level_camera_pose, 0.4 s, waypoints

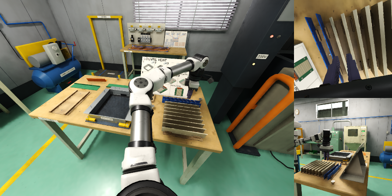R 272 418 540, 0 100 -1, -24 -1 -97, 16. Base. Head 0 39. Camera 551, 0 63 78, 100 0 0
R568605385500600499476499403016 B500500500 E500500

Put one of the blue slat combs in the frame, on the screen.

R566612404500600501480502402016
